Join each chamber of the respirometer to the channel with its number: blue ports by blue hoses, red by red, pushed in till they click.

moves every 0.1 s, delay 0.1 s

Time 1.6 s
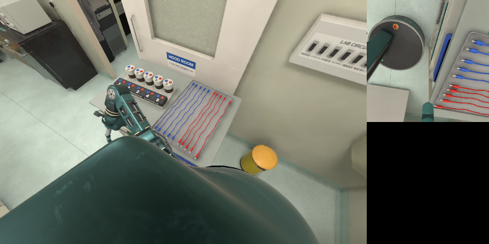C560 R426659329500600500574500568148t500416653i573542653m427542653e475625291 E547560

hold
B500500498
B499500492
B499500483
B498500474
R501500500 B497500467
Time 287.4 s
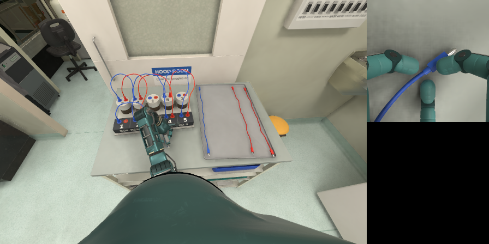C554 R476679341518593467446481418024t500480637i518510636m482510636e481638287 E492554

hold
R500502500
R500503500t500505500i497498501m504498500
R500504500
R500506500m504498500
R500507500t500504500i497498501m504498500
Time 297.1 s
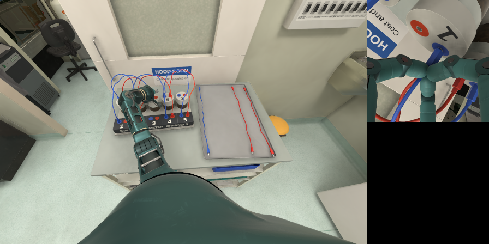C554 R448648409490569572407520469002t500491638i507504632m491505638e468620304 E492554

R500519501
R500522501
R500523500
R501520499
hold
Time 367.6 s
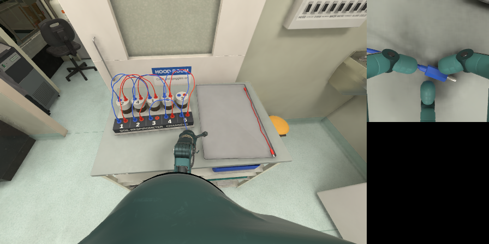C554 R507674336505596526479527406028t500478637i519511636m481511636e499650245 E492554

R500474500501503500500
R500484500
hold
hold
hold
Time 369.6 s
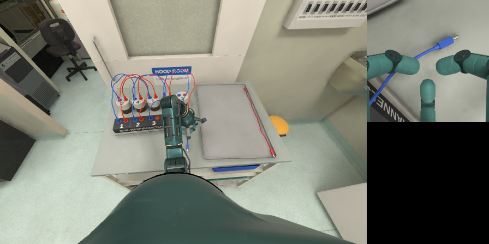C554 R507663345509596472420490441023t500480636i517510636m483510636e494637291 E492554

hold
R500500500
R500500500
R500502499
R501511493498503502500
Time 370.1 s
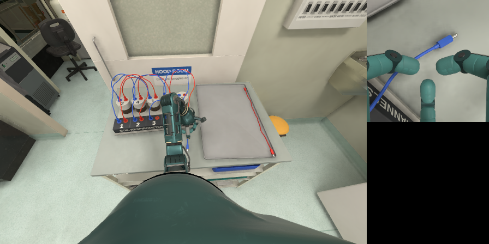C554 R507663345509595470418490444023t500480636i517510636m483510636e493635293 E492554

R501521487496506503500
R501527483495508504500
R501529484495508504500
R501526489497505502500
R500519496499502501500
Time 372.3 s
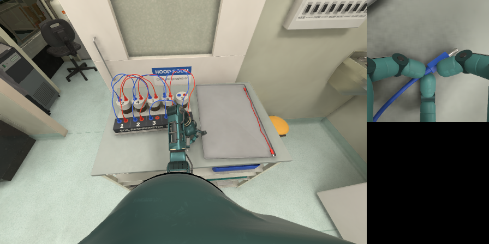C554 R507679338499593463412481455011t500488635i517510632m492505635e496639289 E492554

hold
R500507500
R500504500
R500499500
R500494500
R500489500
R500484500t500504498i498499500m505497497
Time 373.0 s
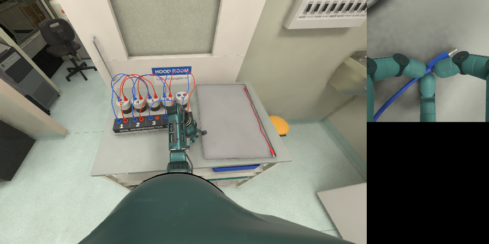C554 R507678337499593462413481455009t500488636i515509634m492505636e496639288 E492554

R500481500t500503498m504498497
R500480500503497498500
R500482500505494497500t500504498m504497497
R499489499
hold
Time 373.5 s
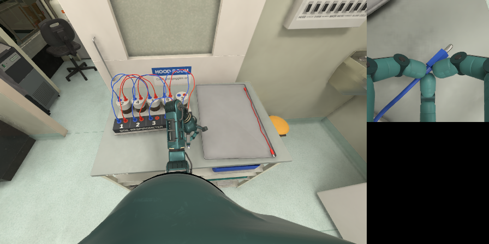C554 R507669338503594467414485451007t500489636i513508634m492505636e495639288 E492554

R500500500500500500500
hold
R500499500501499500500
R500494500504498498500
R499488500507497496500
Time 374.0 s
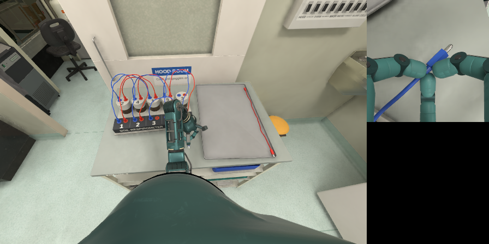C554 R507667337504595468415487449007t500489636i513508634m492505636e495639288 E492554

R499479500511495495500
R498470501515495494500
R498461501516496494500
R499456501517497494500i498499499m506497496
R499452502517497495500t500505497m507496495
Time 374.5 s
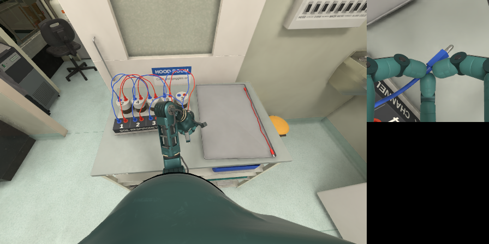C554 R507652339515599494419509442007t500489636i513508634m492505636e492641284 E492554

R499449502517498496500t500506496i497498498m508495494
R498448504517499497500t500507496i496498498m509495493
R498449507516499499500t500508496i496498498m510494493
R498450514515500500500t500508495i496498498m511494492
R498452520515500502500t500509495
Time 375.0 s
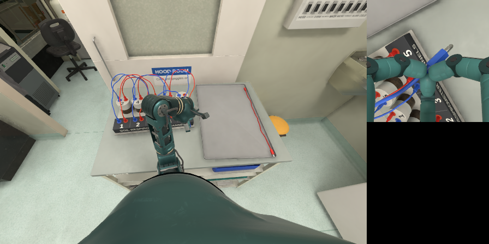C554 R506624342520594526422532446003t500489636i509505631m492504637e487636291 E492554

R497457528514500503500m511493491
R498461534513500503500
R497465538512500503500t500507496i501500501m509495494
R496470542512499503500t500506497i501501502m508496495
R495477546512499504500t500507496i500500501m509495493
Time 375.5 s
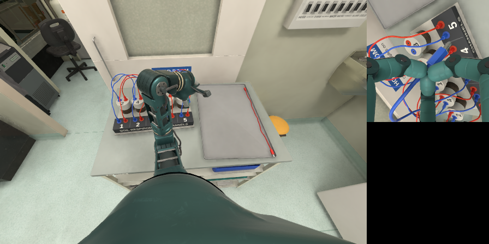C554 R504602360516586548420540455002t500490637i508505632m493504637e485624306 E492554

R495484548512499504500t500508495i498499500m510494492
R494495550512499505500t500509494i497498498m511493491
R493507551512499505500t500510493i496498497m512493489
R493517550511499505500
R492525547511498505500
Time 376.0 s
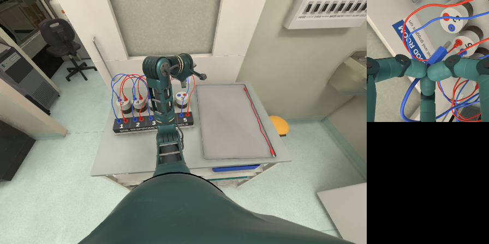C554 R501599390508574566417541463002t500490637i508504632m493504638e488619310 E492554

R492532543511498505500
R492538538510497505500
R493544530510497506500
R493549523510497506500
R493553517509497506500
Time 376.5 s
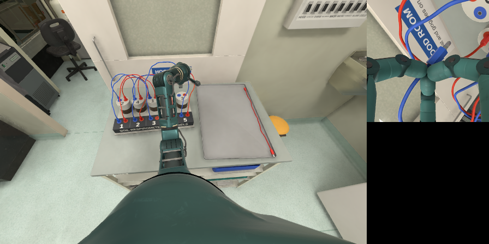C554 R497616408498563578415540466002t500490637i508504632m493504638e490625306 E492554

R493552513508497506500
R495544509506497505500
R496532505504498503500
R498517502502499502500t500509494i498499499m511494491
R499506500t500507496i501501501m508495494
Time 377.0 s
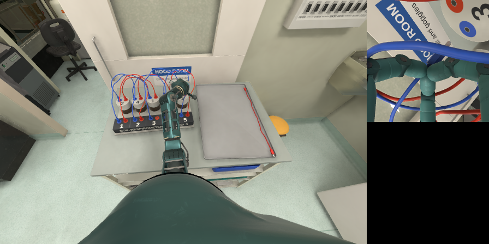C554 R494638414490553584413536466002t500490637i508504632m493504638e492632297 E492554

Rt500506497i502501502m507496495
Ri502501501
hold
hold
R501504500498500500500
R501507499495501501500
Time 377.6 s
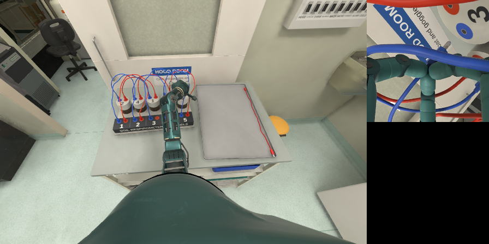C554 R494639414489553584413536466003t500490638i510506634m493504638e492633297 E492554

R501508499494502502500
R500508499495502502500
R500507500497501501500
R500506500
R500505500
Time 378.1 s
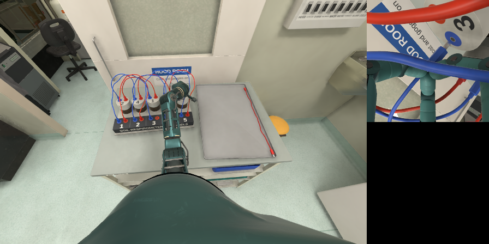C554 R494643414490560580411531466003t500490638i510506634m493504638e492631299 E492554

R500505500
R500505500
R500505500
R500506500499500500500
R501508500498500500500t500507495i499499499m509495493
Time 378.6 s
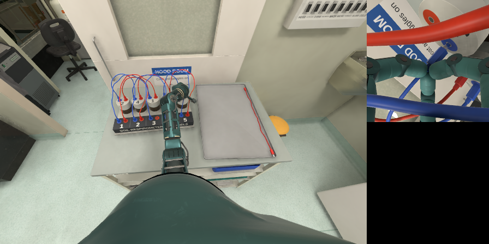C554 R494645414490559580411531466003t500490638i510506634m493504638e492632298 E492554

R501510500496500500500t500508495i498499499m510494492
R501512500495501499500t500509494i497498498m511494491
R500511501494501499500i497498498m512493491
R500513500493500499500t500510493i496498497m513493489
R500516500493500499500
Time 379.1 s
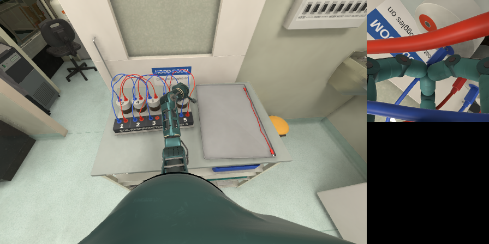C554 R494647415491563577411530465002t500490637i508505633m493504638e492630301 E492554

R501518500494500499500
R501519500494500499500
R501521500
R500519500
R501519499
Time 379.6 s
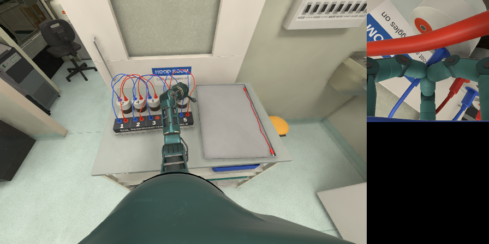C554 R494648415491567573412529463002t500490637i507504632m492504637e492628303 E492554

R501519498
hold
R501515498
R501511497
hold
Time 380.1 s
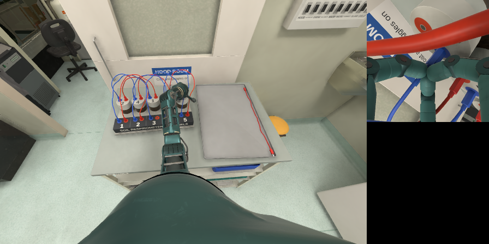C554 R494648415491567573412529463002t500490637i507504632m492504638e491629303 E492554

R501511498
hold
hold
R501506499499500500500t500509495i498499499m511493491
R501501500500500500500t500501497i503502501m503498495
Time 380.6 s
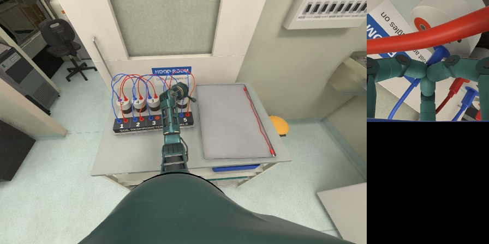C554 R494648415491568573412529462002t500490637i507504632m492504638e492628302 E492554

R501500499t500493499i508505504m494504498
R501498498t500490500i510506504m490506499
R501487491t500489501m489506500
R502477483t500494501m493504501
R501467475498500499500t500498500m498501500
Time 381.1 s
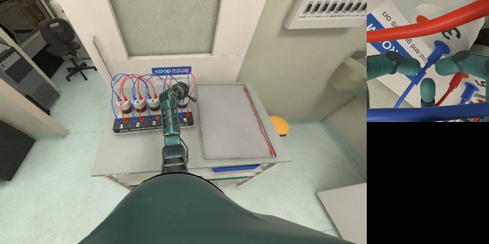C554 R494643410491568573412529463024t500479637i517510636m482510636e492630300 E492554

R500460469494500499500t500501500
R497457467488500499500
R494458465484499498500
R493462462484499498500
R495467457486500498500
